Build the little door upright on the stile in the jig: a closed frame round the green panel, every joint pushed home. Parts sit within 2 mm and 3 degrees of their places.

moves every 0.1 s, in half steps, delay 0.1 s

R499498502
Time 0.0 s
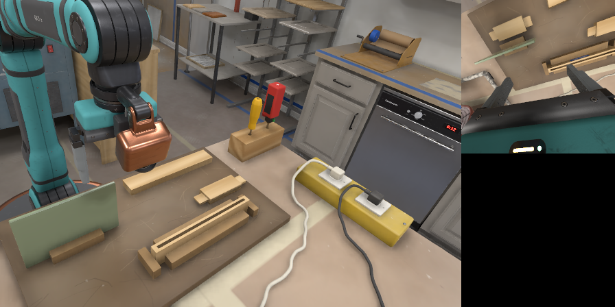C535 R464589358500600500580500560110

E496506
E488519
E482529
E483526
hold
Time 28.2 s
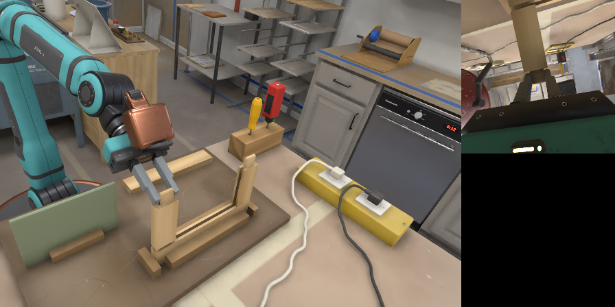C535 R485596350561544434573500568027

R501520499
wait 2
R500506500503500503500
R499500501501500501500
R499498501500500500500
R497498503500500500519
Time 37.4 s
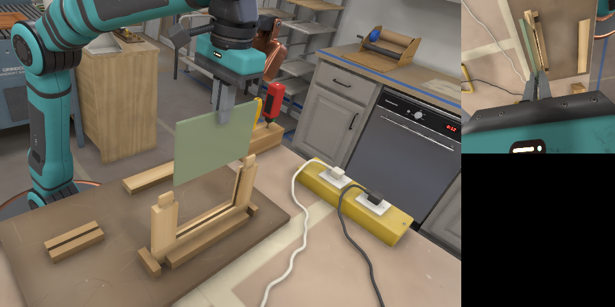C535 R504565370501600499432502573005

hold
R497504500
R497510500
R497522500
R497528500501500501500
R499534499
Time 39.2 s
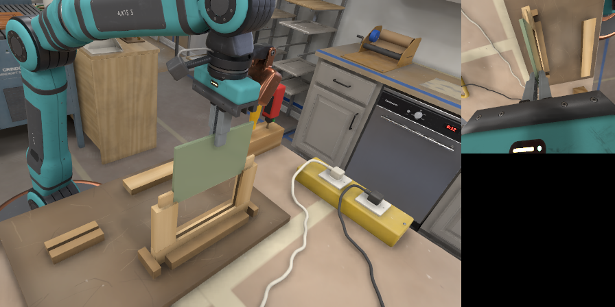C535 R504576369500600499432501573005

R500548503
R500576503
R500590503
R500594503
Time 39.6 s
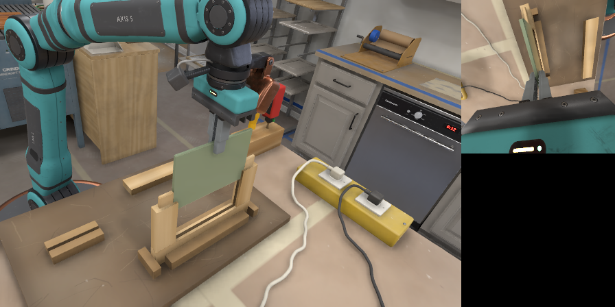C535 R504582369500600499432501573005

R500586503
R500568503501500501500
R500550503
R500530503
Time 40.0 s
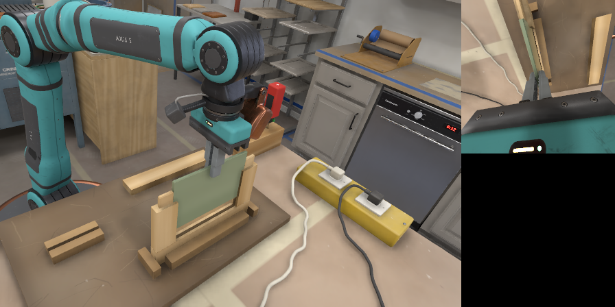C535 R504595369500600499432500573005

hold
R500506503
hold
hold
R502514504
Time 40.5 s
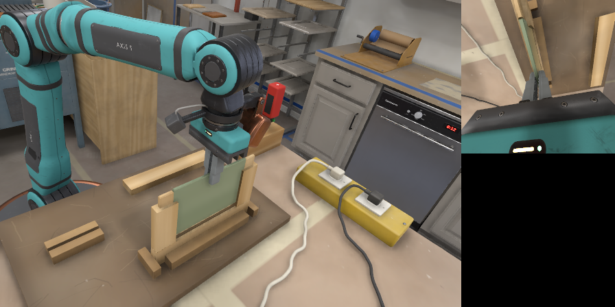C535 R504599369500600500432500573005

R503524506
R503534506
R503536503
R501530501
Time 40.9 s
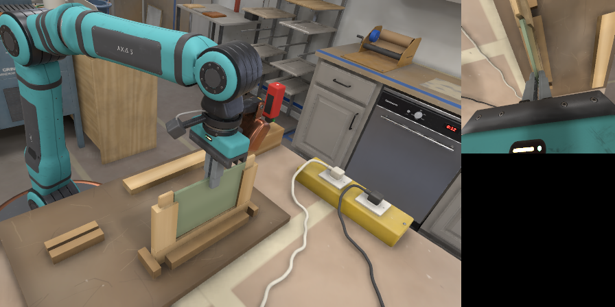C535 R504602369500600500432500573005

R501522501
hold
R501512501
R499506501
R497500500
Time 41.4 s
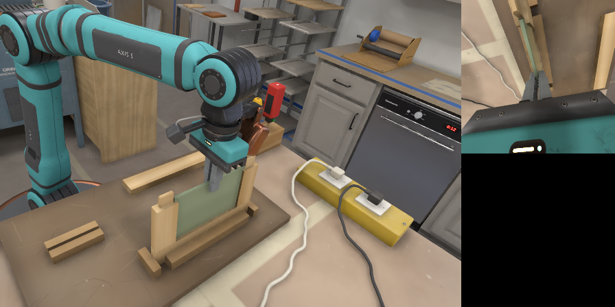C535 R504604369500600500432500573005

R496498502
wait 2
R496498502500500500525
hold
R497498500
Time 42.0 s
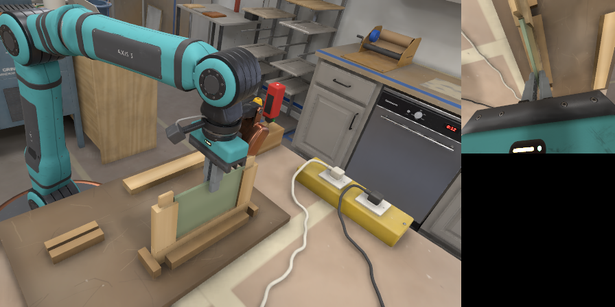C535 R504604369500600500432500573017

hold
R499494501
R499482501
R497464503
R492444512
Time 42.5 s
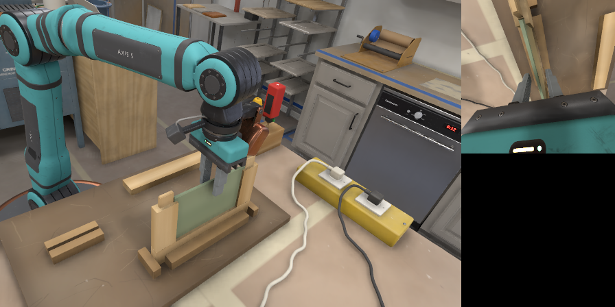C535 R504603369499600500432500573030

R483432525
R472440545
R462462565500500500528
R454498582
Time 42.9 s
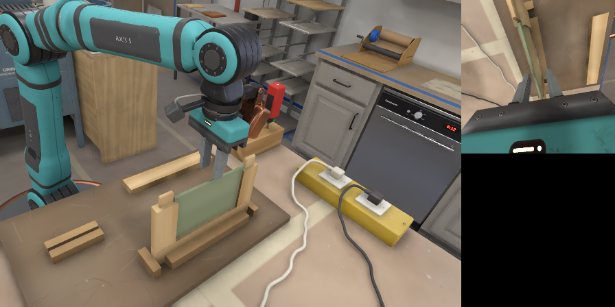C535 R502594373500600500432500573030

R450532593
R446556594
R447568595
R447572593
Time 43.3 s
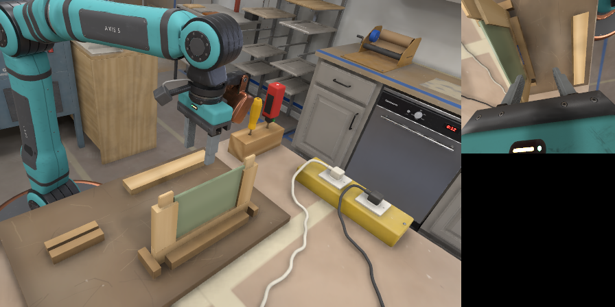C535 R495597387499600500432500573058

R448572594501498499500
R447572593
R447572593
R449568589
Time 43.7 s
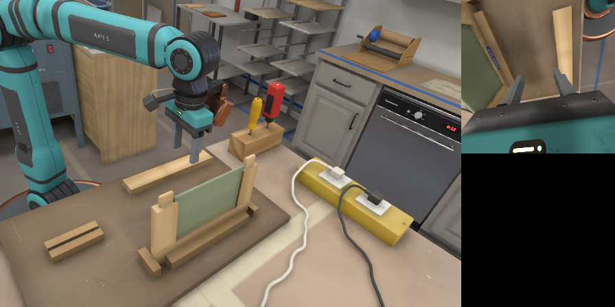C535 R486609402500600500432500573058

R453564582
R464548565
R473534546
R485516525
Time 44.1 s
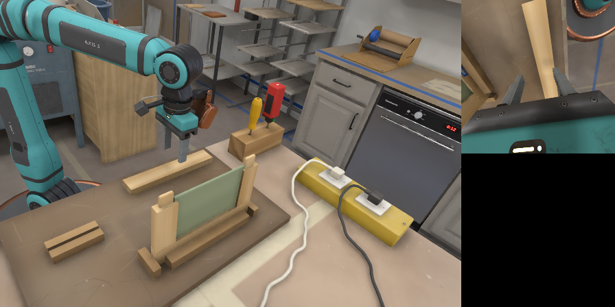C535 R479621416500600500431500573058

hold
hold
R499498501
hold
hold
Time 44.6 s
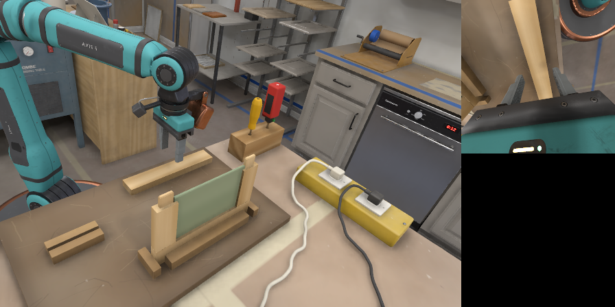C535 R477623419500600500431500573058

hold
hold
R499498501
R500498503
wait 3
R497516500
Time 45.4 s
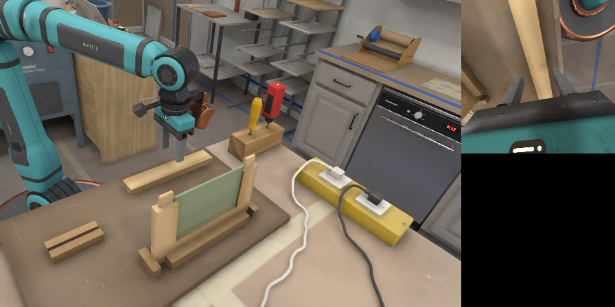C535 R477623420500600500431500573058

R497534500
R497554500
R499560501
R499560501
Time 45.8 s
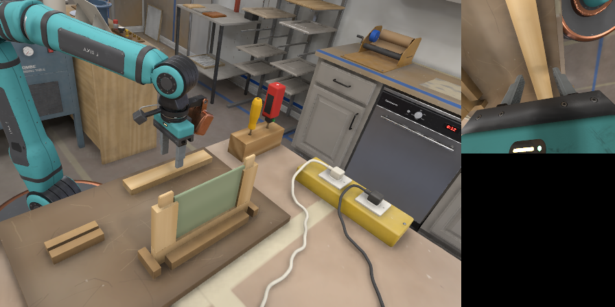C535 R477629419500600500431500573058

R499550501
R497536500
R497520500
R497510500
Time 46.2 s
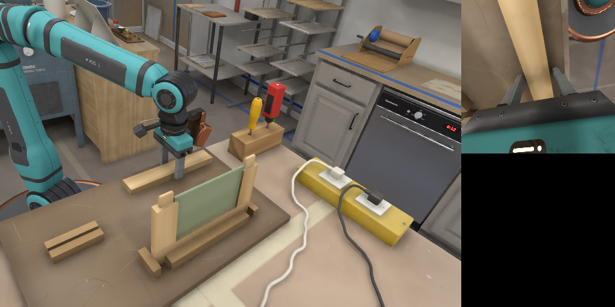C535 R477638419500600500431500573058

R499502501
hold
R499498501500502500460
R499498501500502500460
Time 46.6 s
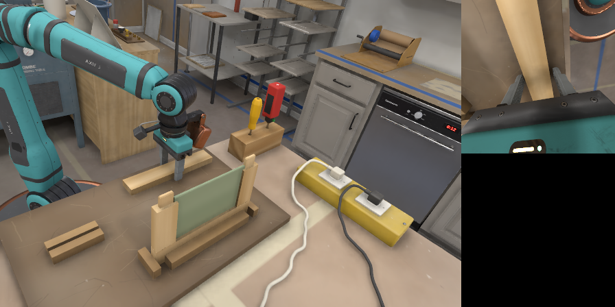C535 R477639420500600500431500573058

R499498501500500500460
R499498501499500499490
R499498501499500499490
R497498500500500500490
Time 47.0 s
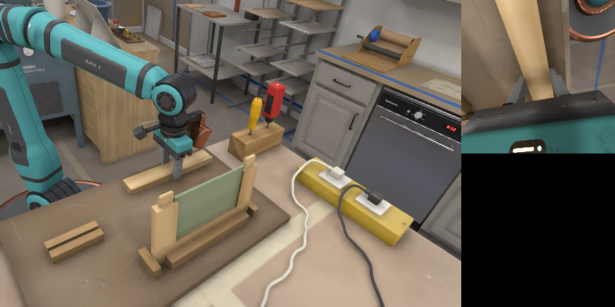C535 R477638420500600500432500573044

hold
hold
hold
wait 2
R500494500494500495500
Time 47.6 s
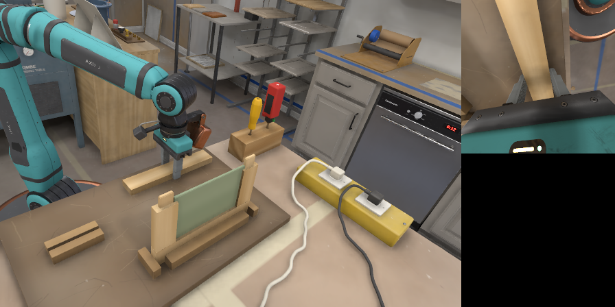C535 R477639419500600500432500573044

R501488499488500489500
R504476493480500481500
R505464486472500474500
R510452477466500469500
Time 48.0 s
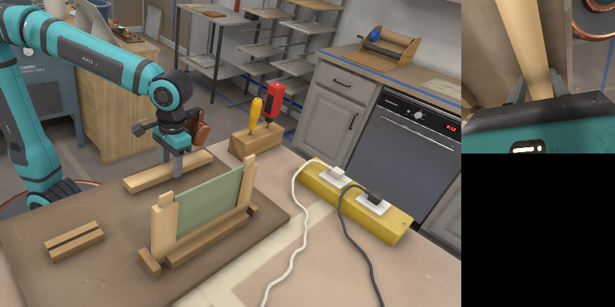C535 R478637419506600493432509573044

R516442468463500466500
R521432460462500465500
R526424451462500465500
R530418444462498465500
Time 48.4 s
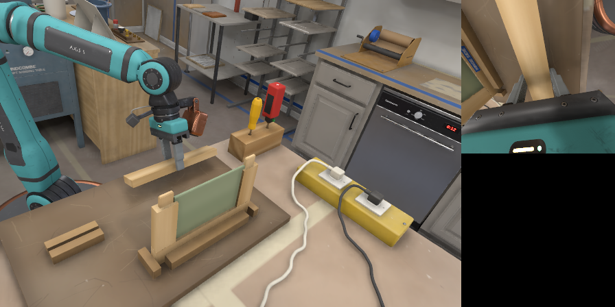C535 R481627413525593473437536568044

R534416436462500465500
R536418432462500465500
R537422431462500465500
R537424431462500465500
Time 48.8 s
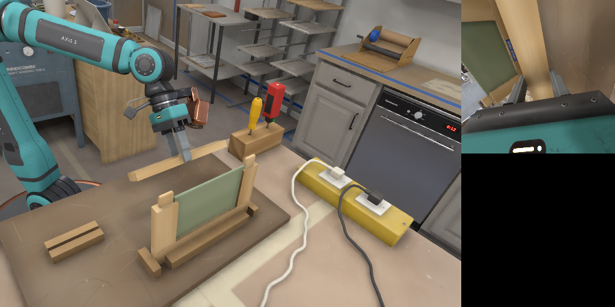C535 R487614402542579455446561558044

R537426431462500465500
R537428431462500465500
R534428431462500465500
R534430431462500465500
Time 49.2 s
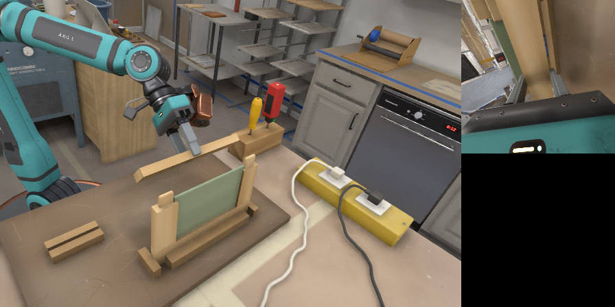C535 R493603391555558440461581543044

R534432431462500465500
R534438433462500465500
R531446439463500466500
R527458449466500469500
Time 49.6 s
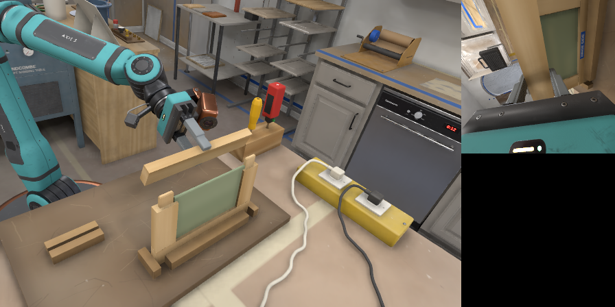C535 R499592379564532430478595524044

R522470458470500473500
R518480465473500476500
R515482471476500479500
R514486475481498483500
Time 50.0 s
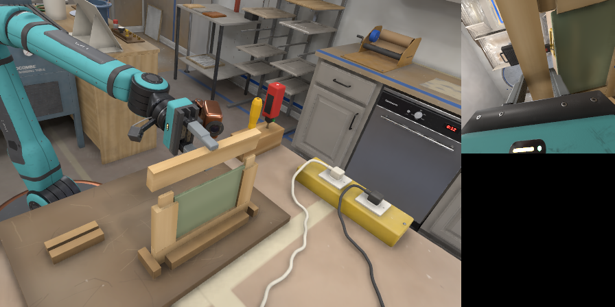C535 R503587372567510427493600507044

R512492481487498488500
R506494487
hold
hold
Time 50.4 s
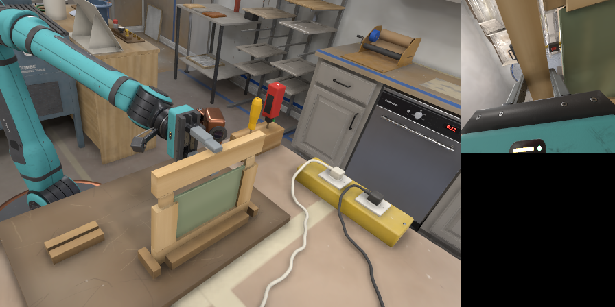C535 R505586368569500427500600500044

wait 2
R497502501
R497506501
R497510501
R499512502
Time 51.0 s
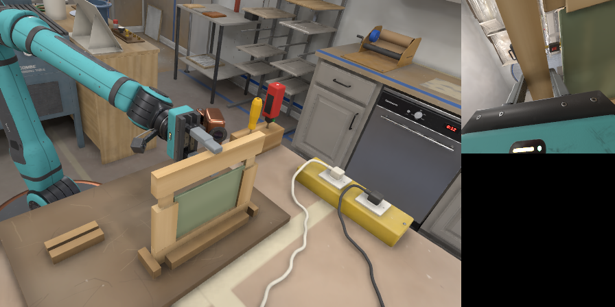C535 R505587368568500427500600500044

R499512502
R499510502
R499506501
hold
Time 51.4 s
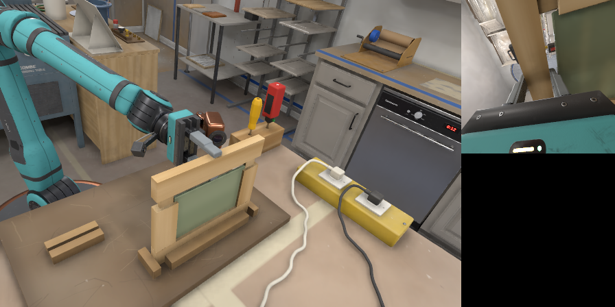C535 R505589368568500427500600500044

R499502502502500501500
hold
hold
hold
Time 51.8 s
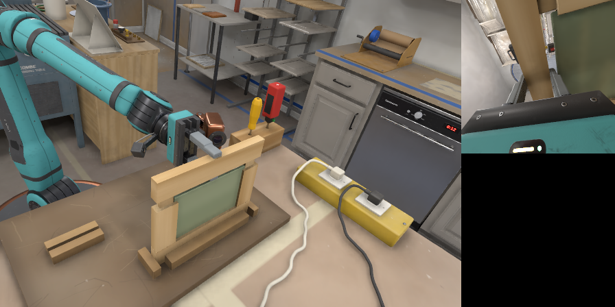C535 R505589368568500427500600500044

R498498500
R498498502500500500510
R498496501500500500504
R496496503
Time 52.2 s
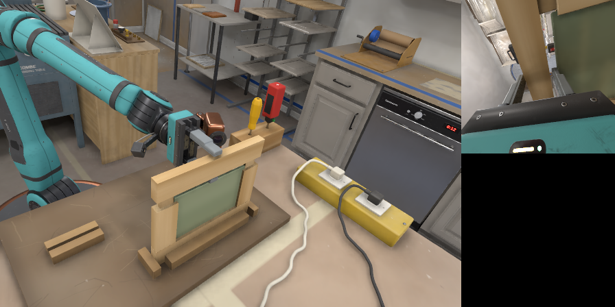C535 R505589368568500427500600500054

R490498512
R480498520
R472496529
R469488531
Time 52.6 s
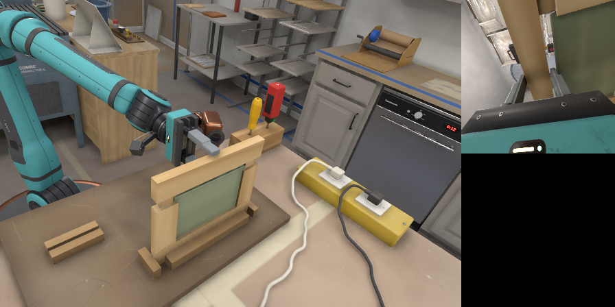C535 R504589370568500427500600500048

R473466526505502504500
R483442517511502510500
R496418505517500514500
R508414494517498514460
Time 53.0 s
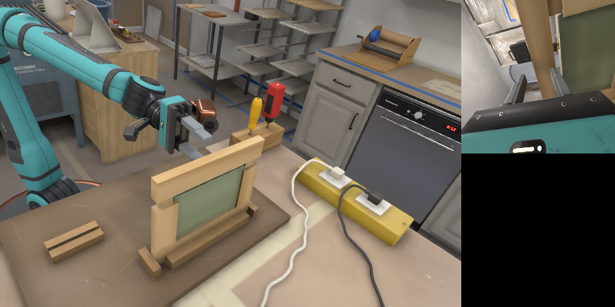C535 R500583373567505426497600503048

R519436482512498511460
R527470476506500505460
R523508477
R512530487500500500500
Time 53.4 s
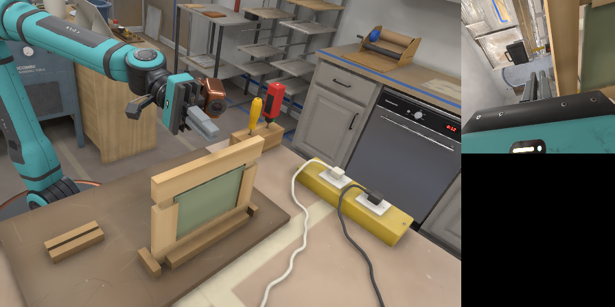C535 R503574370567514427491599510000

R504538496
R499534501
R499532501501500501500
R500530500
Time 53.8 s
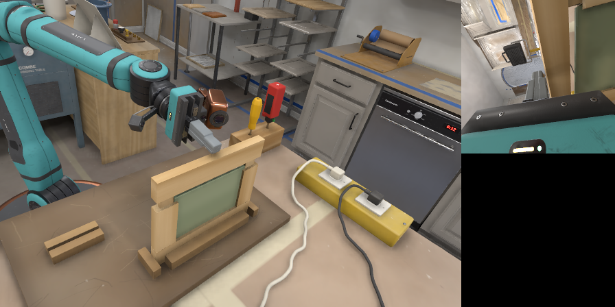C535 R504580369568514428491599510000

R500526500
R500526500501500501500
R500528500
R500532500
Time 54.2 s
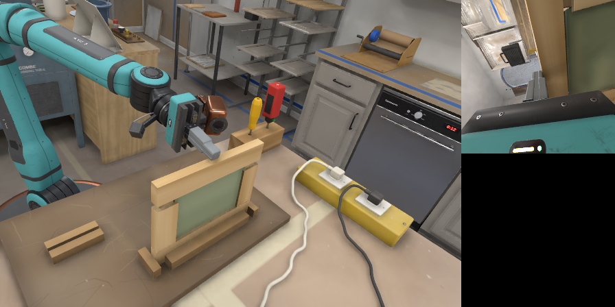C535 R504584369567514427491599510000

R500530500503500503500
R501524501504500504500
R501518501
hold
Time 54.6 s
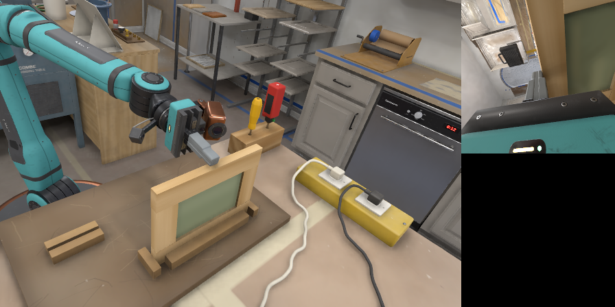C535 R504587369567515428490599511000

hold
R500504500501500501500
R499492501500500500500
R496482504
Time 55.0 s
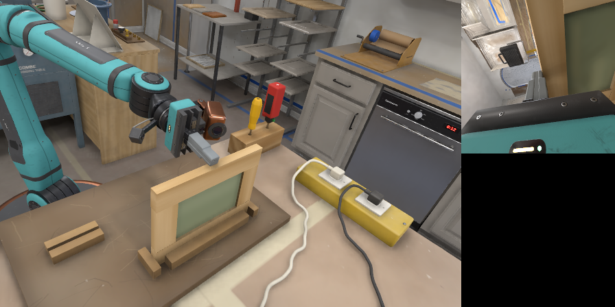C535 R504587369567514428491599511000

R492472509500500500500
R478472524
R462480541
R443488561
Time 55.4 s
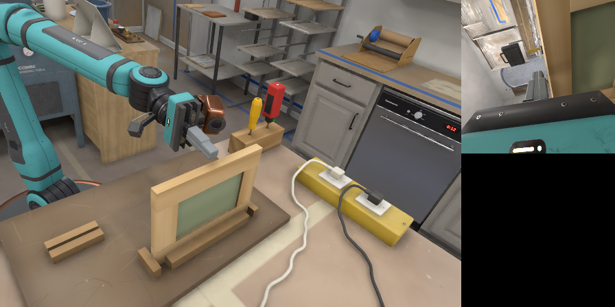C535 R503583371567514428491599510000

R427492577
R417492587
R413492591500500500540
R418494587500500500540
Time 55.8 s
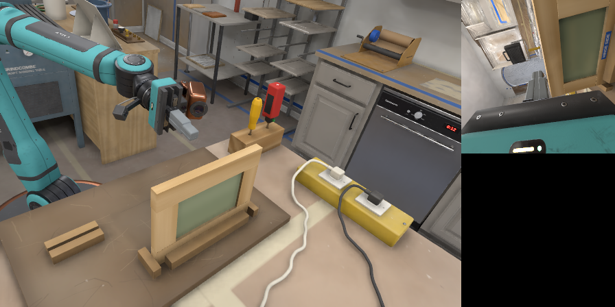C535 R491582383567514427491599510000

R425494580500500500540
R441494565500500500540
R457494547500500500540
R476498527500500500540
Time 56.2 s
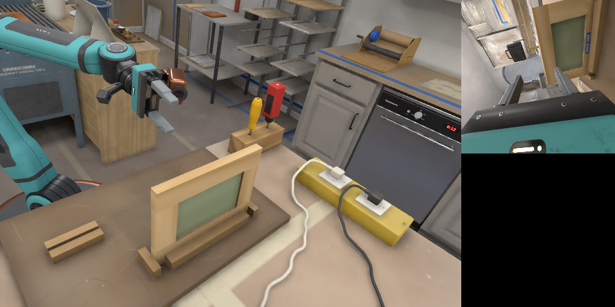C535 R479581396567513427491599510075

R489498512500500500526
hold
hold
hold
hold
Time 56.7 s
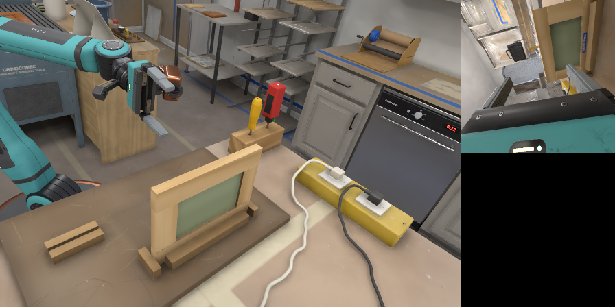C535 R477581398567513427491599510110

hold
R501498501
R503500503
hold
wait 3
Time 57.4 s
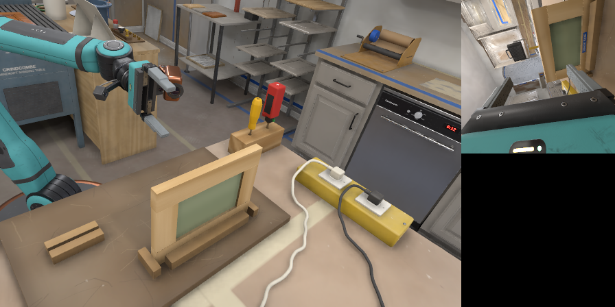C535 R477581398567513427491599510110

hold
hold
hold
hold
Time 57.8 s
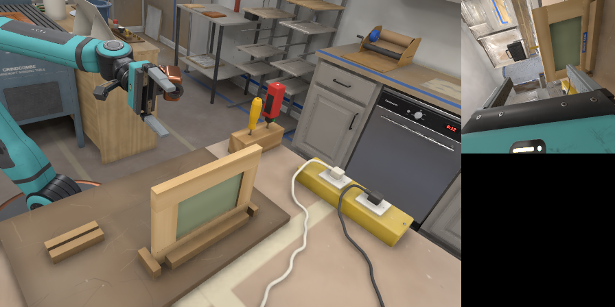C535 R477581398567513427491599510110

hold
hold
hold
hold
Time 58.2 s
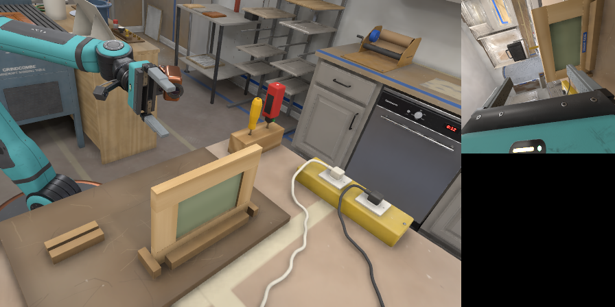C535 R477581398567513427491599510110

done
